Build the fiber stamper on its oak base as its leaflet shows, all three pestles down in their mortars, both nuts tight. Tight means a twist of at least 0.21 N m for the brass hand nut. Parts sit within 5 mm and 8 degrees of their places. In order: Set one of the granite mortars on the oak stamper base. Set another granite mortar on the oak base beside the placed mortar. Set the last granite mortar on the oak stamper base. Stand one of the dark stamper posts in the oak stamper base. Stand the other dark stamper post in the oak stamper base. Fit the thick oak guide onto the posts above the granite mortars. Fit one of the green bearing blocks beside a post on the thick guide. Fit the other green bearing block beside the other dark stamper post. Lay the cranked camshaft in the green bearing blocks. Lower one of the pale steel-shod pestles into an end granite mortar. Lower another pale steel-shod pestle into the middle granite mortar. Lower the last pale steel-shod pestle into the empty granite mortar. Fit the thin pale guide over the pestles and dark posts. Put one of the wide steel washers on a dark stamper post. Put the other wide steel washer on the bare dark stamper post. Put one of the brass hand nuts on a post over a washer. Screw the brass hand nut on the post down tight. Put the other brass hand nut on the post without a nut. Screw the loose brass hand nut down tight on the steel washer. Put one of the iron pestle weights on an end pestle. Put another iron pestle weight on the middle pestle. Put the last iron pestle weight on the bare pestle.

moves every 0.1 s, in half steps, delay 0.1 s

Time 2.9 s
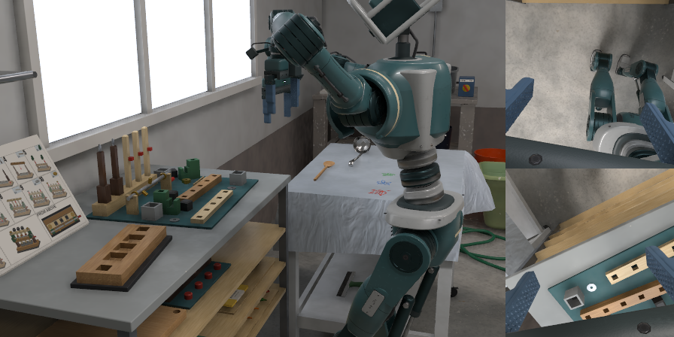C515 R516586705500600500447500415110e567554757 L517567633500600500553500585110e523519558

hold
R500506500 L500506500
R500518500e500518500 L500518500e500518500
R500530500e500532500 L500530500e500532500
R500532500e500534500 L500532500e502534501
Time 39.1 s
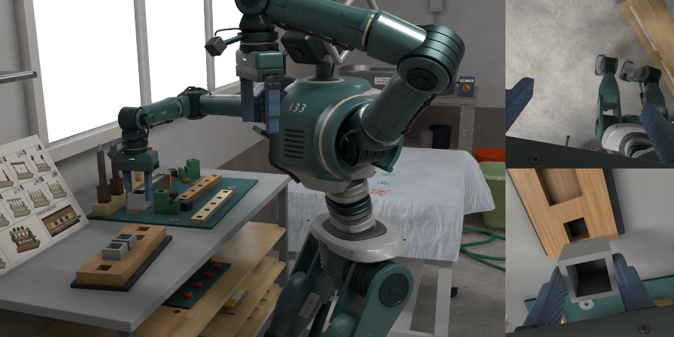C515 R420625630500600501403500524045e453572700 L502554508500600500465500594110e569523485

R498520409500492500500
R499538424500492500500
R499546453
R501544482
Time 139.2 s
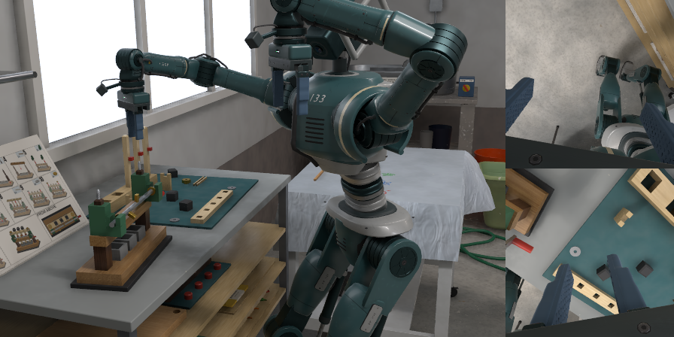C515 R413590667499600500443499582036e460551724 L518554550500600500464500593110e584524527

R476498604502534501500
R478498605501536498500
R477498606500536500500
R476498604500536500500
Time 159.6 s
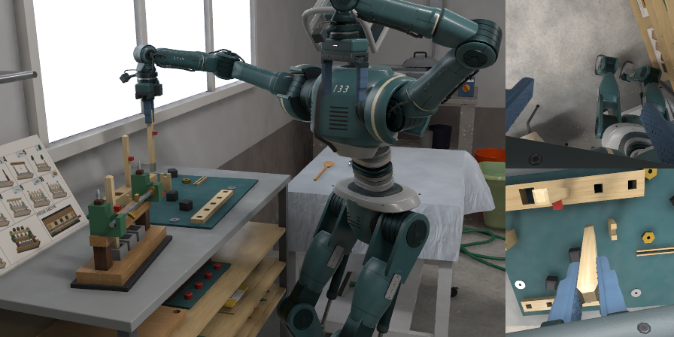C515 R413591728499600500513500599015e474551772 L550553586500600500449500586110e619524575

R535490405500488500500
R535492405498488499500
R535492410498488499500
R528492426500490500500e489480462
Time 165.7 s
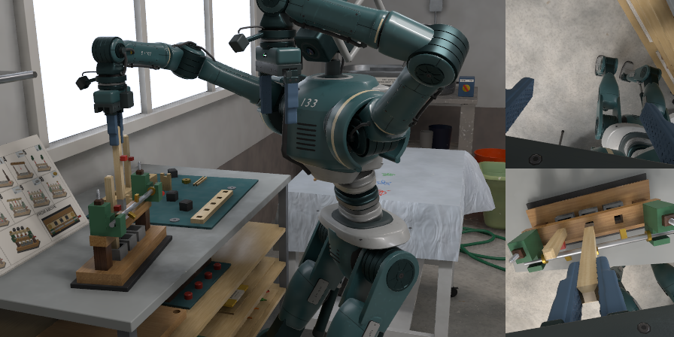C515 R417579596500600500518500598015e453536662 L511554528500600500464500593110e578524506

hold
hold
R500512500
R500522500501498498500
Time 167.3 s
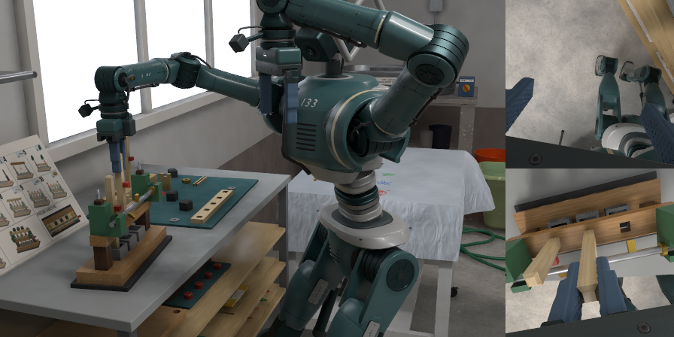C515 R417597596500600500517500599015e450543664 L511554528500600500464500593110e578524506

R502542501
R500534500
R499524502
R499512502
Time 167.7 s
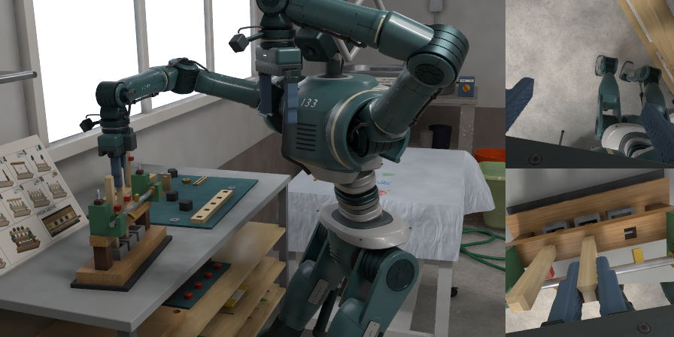C515 R417605596500600500517500599015e449547665 L511554528500600500464500593110e578524506

hold
hold
R500504500500500500515
R500504500500500500512
hold
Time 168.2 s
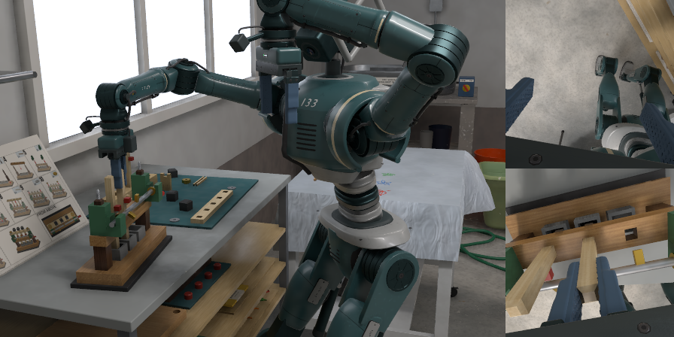C515 R417606596500600500517500599022e448548665 L511554528500600500464500593110e578524506

hold
R500494500
R500470500
R499442502500500500509
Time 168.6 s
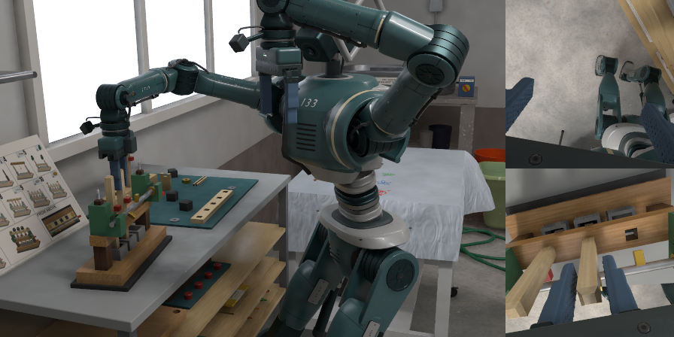C515 R417605596500600500517500599027e449547665 L511554528500600500464500593110e578524506

R498420512
R495416529
R488442562500502500500
R481476590e503482573
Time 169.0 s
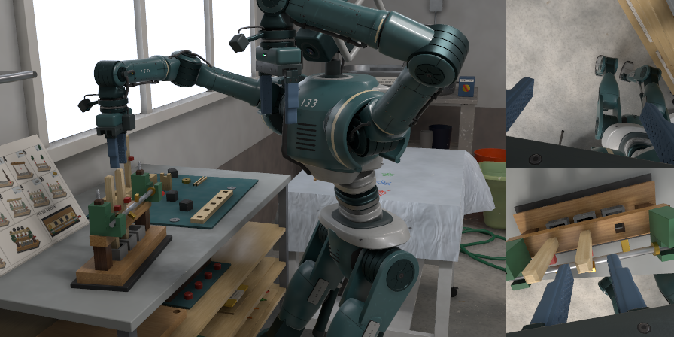C515 R416590599500600500517500599036e450541667 L511554528500600500464500593110e578524506

R479494603500502500500
R479500603500504500500
R480502604
R479502603
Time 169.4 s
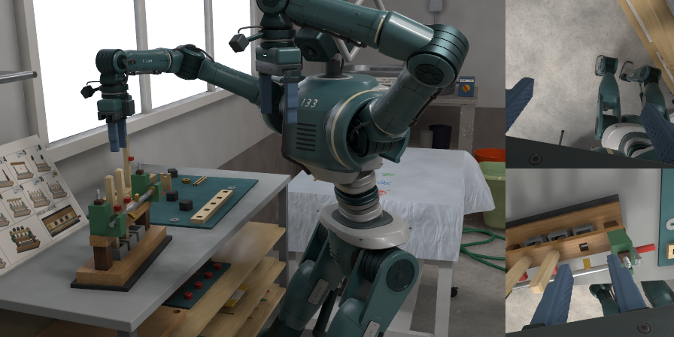C515 R412587623500600500519500598036e452540689 L511554528500600500464500593110e578524506

R478502605503502499500
R480502604
R480500604500502500500
R479500603
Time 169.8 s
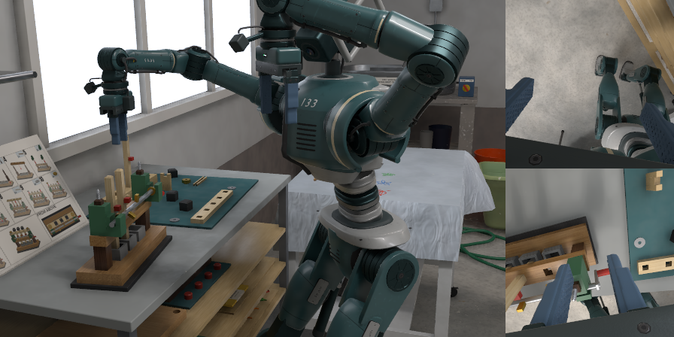C515 R407588646500600501520499598036e456543705 L511554528500600500464500593110e578524506

R479502603500504500500
R479502603e524510550
R478502605e526506544
R480502604502502501500
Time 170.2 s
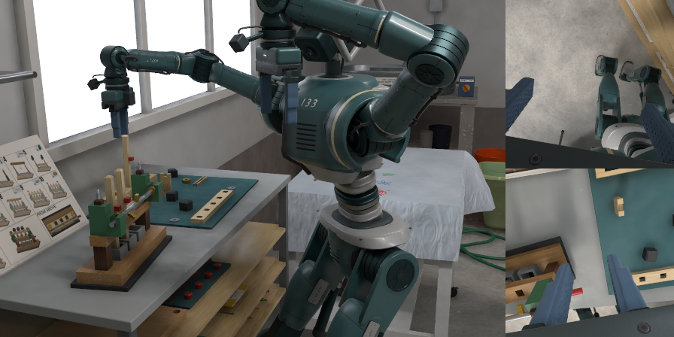C515 R403588668500600500522500597036e462546716 L511553528500600500464500593110e578523506

R480502604
R479500603500502500500
R479500603
R480502604500502500500
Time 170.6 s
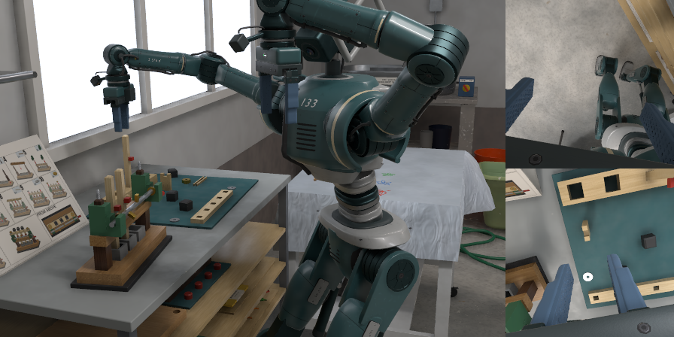C515 R398588691500600500524500597036e466549723 L511554528500600500464500593110e578524506

R480502604502504501500
R479504603
R479514598503502499500
R482528589
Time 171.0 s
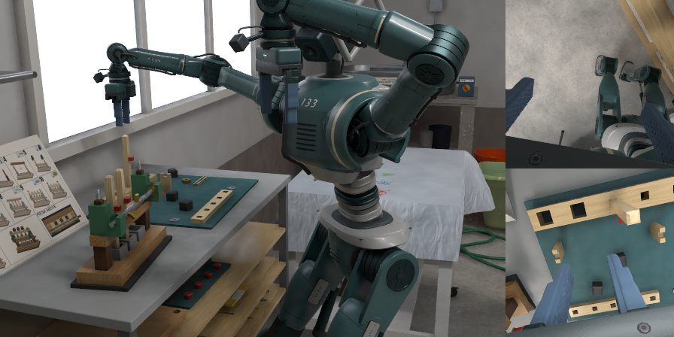C515 R395588711500600500525500597036e467551725 L511553528500600500464500593110e578524506

R488542558
R494548527
R498530508
R500510500
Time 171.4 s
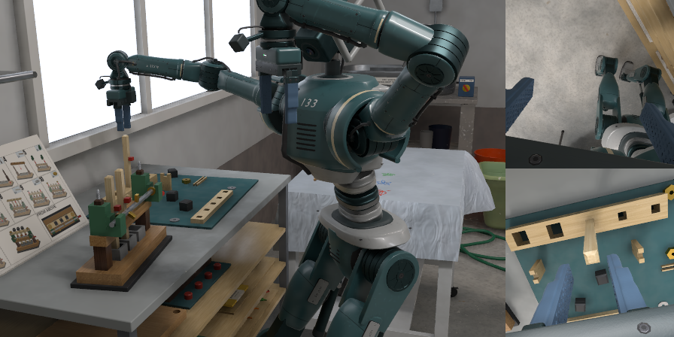C515 R392597724501600501526499597036e466555726 L511554528500600500464500593110e578524506

hold
hold
R500522500499502502500
R500542500
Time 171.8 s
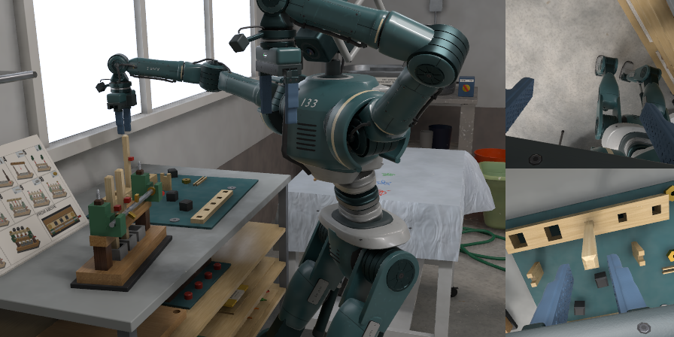C515 R392598724500600501526499597036e466555726 L511554528500600500464500593110e578524506

R502552501e506512510
R501550498e505510507
R500538500
R500524500
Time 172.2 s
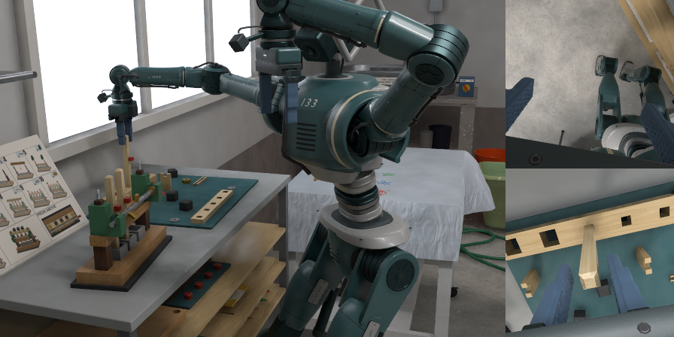C515 R392608724500600501527499596036e468557728 L511553528500600500464500593110e578523506

R500510500
hold
R500500500
R500500500500502500471
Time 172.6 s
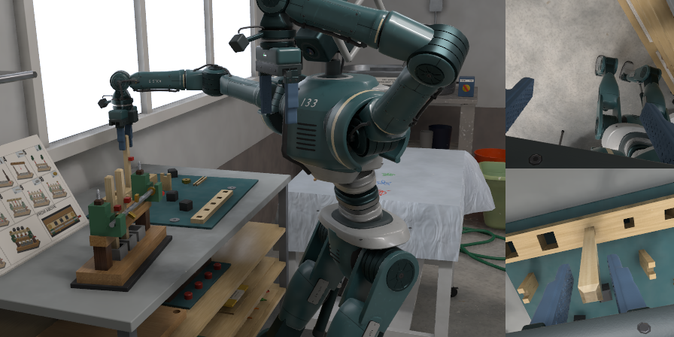C515 R392611724500600501527500596036e468558728 L511554528500600500464500593110e578523506

hold
hold
hold
hold
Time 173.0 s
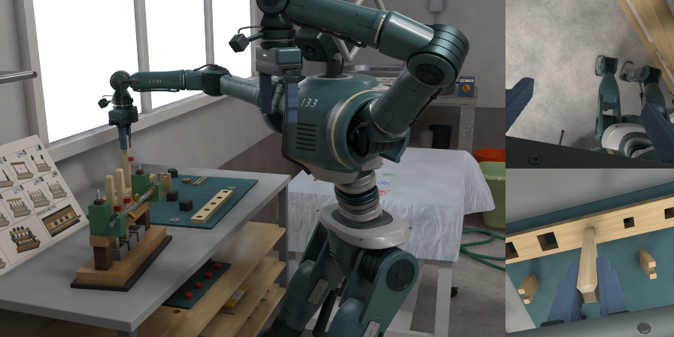C515 R392611724500600501527500596015e468558728 L511554528500600500464500593110e578524506

hold
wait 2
R500470500
R501438498
R504416484
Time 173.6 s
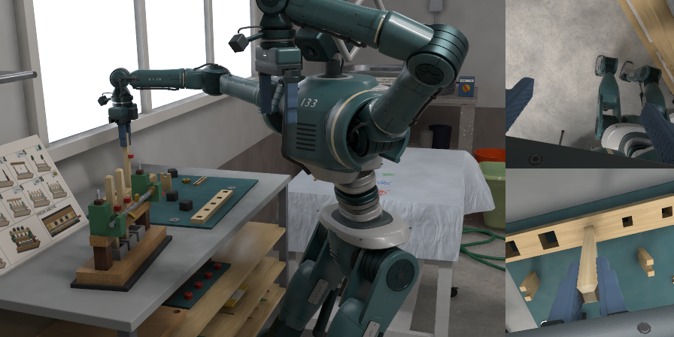C515 R392604724500600500528500596015e468557728 L511554528500600500464500593110e578523506

R508410465500498500500
R515422437
R520442415498498499500
R522452404500498500500e497476489
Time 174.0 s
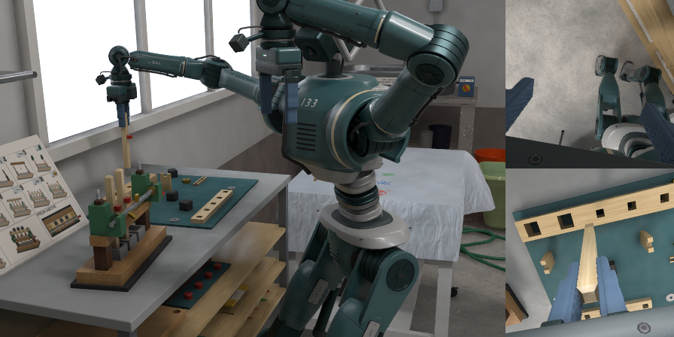C515 R395589714499600500527500596015e468552726 L511554528500600500464500593110e578523506

R523456403500498500500e495472484
R523456403498498499500
R525458404498496499500
R523458403
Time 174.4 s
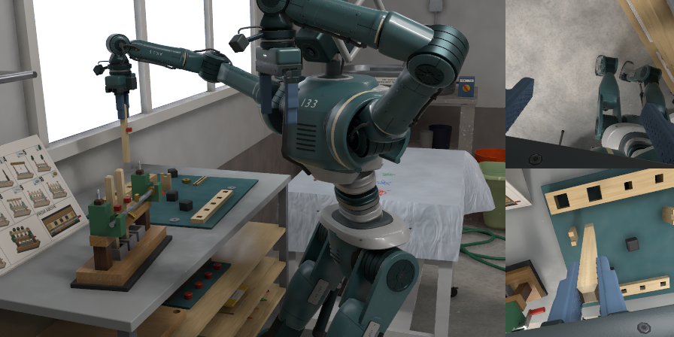C515 R400580693499600500525500597015e467547723 L511554528500600500464500593110e578524506

R523456403500498500500
R523456403
R523456403500498500500
R525458404e486464448
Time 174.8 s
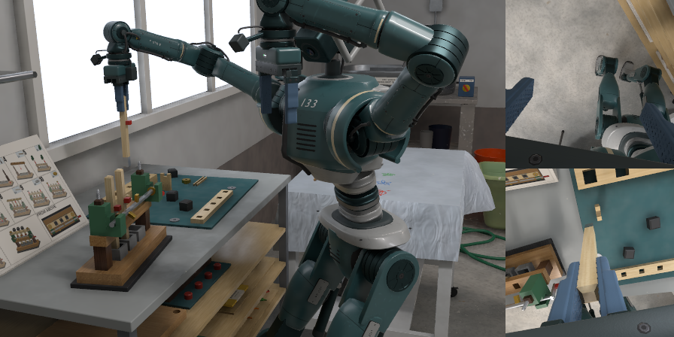C515 R404571672499600500524500597015e463541715 L511554528500600500464500593110e578524506

R524458405500496500500e488462445
R525456404e489462439
R523456403498498499500e496456434
R523458403498498499500e499456428
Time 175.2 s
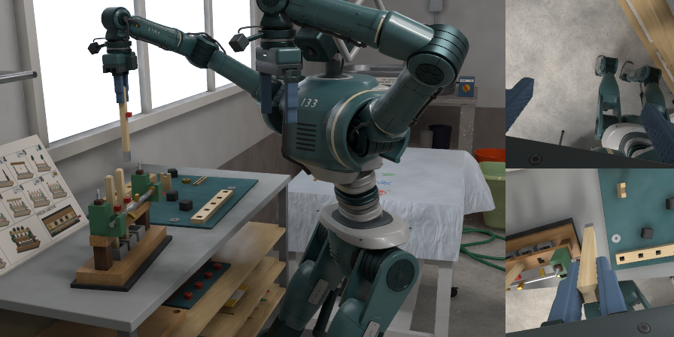C515 R410561651499600500521500598015e460533703 L511554528500600500464500593110e578523506

R523458403
R524464401500498500500
R523480403500496500500
R522518412
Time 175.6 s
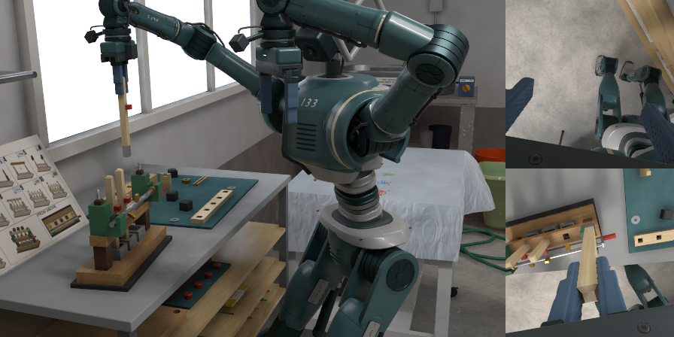C515 R415553629500600500520500598015e459526686 L511554528500600500464500593110e578523506

R517558425
R514584439
R511590451500498500500
R507582472
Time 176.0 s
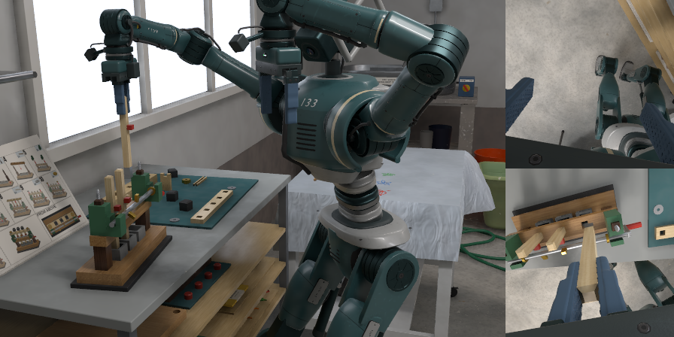C515 R418566614500600500519500598015e457528677 L511554528500600500464500593110e578523506

R502566488
R501540498
R499516502e500500504
hold
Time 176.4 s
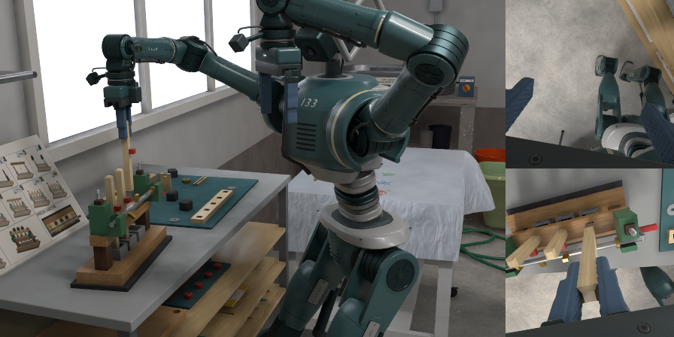C515 R419578611500600500518500598015e454533677 L511554528500600500464500593110e578524506

hold
hold
R507508499499500502500
R512518500501498503500
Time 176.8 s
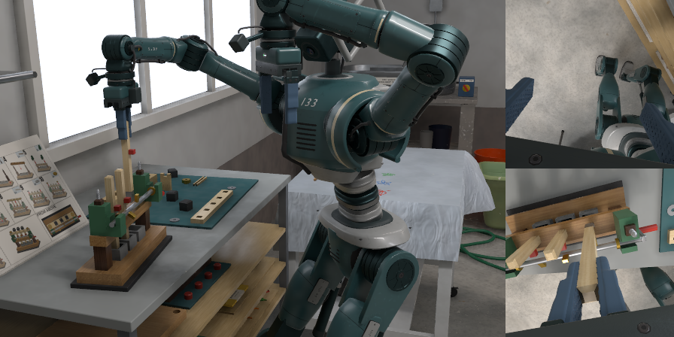C515 R419579611499600500518500598015e454533678 L511554528500600500464500593110e578523506

R507520499
R503518499
R500518500
R500516500
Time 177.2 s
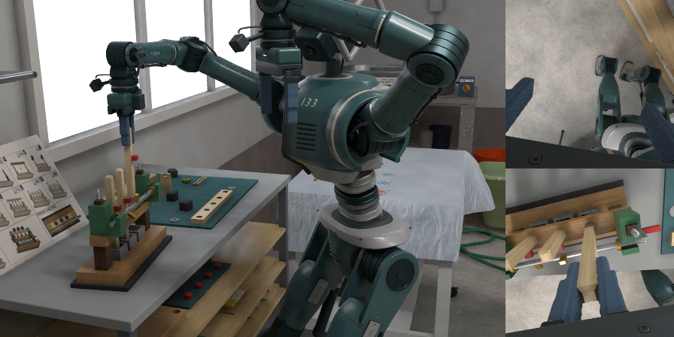C515 R420584611498600500517500598015e453534679 L511554528500600500464500593110e578523506

R500510500
hold
hold
hold
R500516500
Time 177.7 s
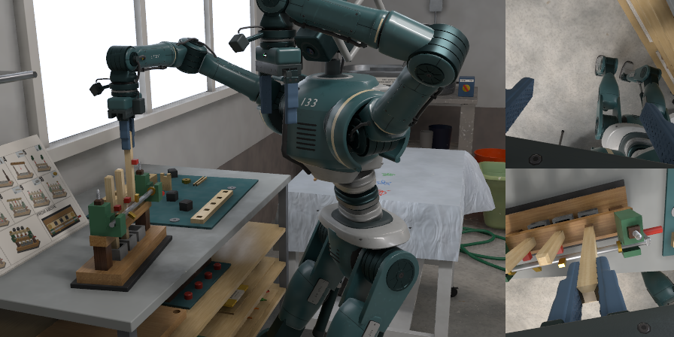C515 R420585611498600500517500599015e453534679 L511554528500600500464500593110e578523506

R500534500
R500544500
R500546500
R500546500
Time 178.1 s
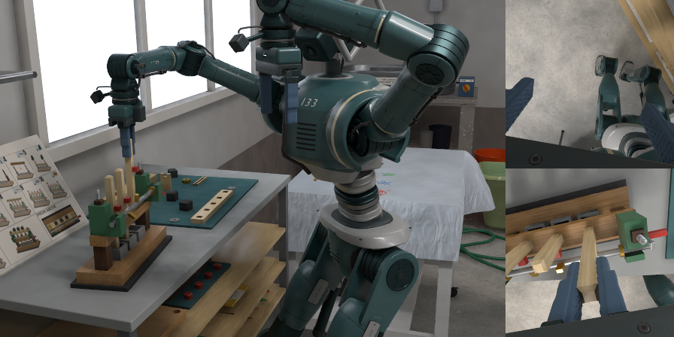C515 R420592611498600500517500598015e452538680 L511554528500600500464500593110e578523506

R500546500
R500544500
R500542500
R500534500
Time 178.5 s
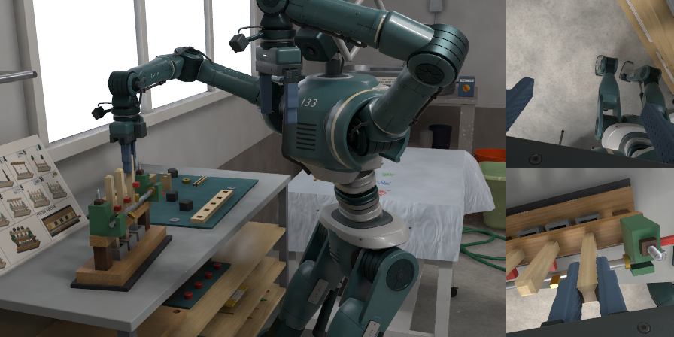C515 R420601611498600500517500599015e450541680 L511554528500600500464500593110e578523506

R500524500
R500512500
hold
hold
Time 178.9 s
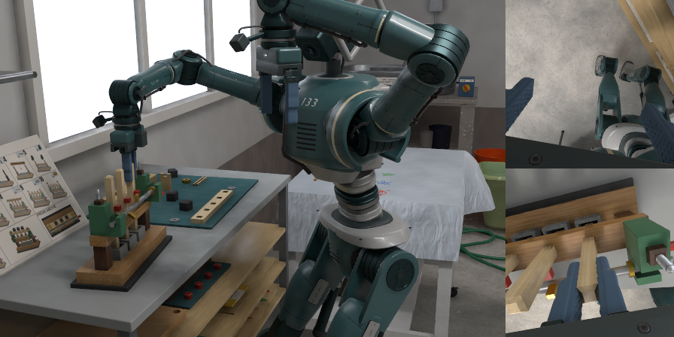C515 R420605611498600500517500598015e450543680 L511553528500600500464500593110e578523506

R500510500500500500514
R500510500500500500512
hold
hold
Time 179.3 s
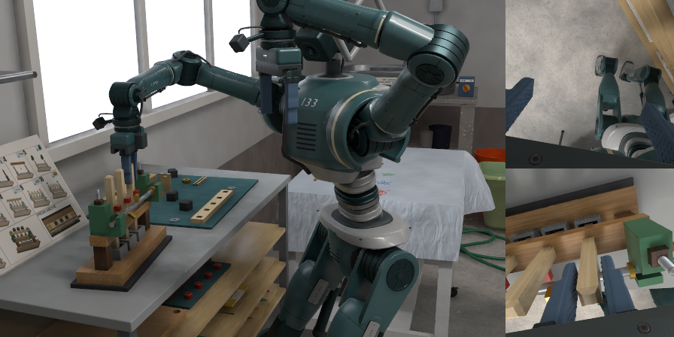C515 R420607611498600501517500598027e450543680 L511554528500600500464500593110e578523506

R500496500
R500480500
R499462502
R500444500
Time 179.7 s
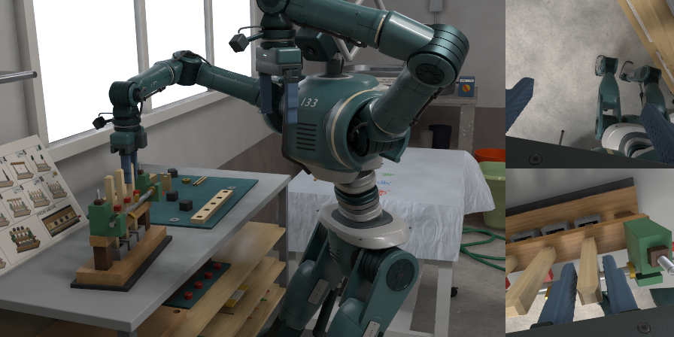C515 R420605611498600500517500598027e450543680 L511554528500600500464500593110e578523506

R500438500e514470496
R500446500
R500462500
R501480498
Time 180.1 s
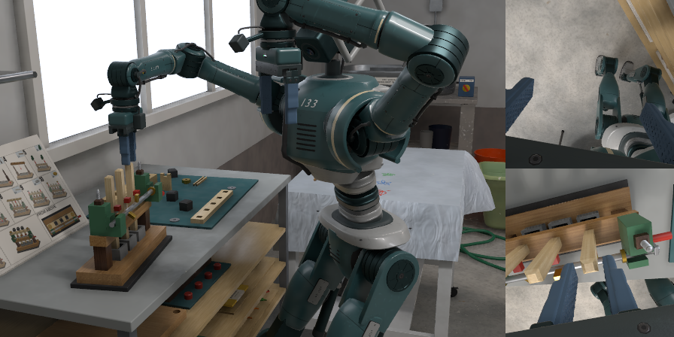C515 R420593611498600500517500598027e452537680 L511554528500600500464500593110e578524506

R500494500
hold
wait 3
R500502500
hold
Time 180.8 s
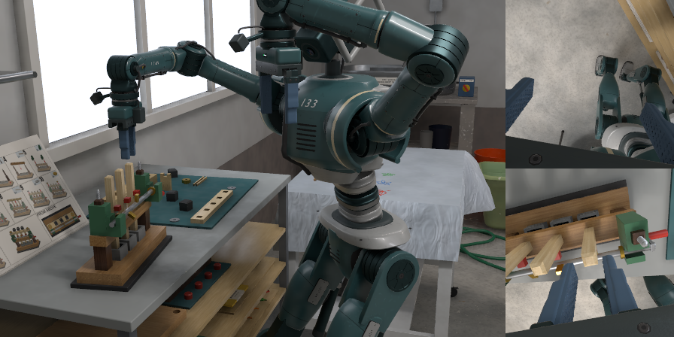C515 R420591611498600500517500598027e452537680 L511554528500600500464500593110e578524506

hold
hold
B500500497
B500500487
B500500472
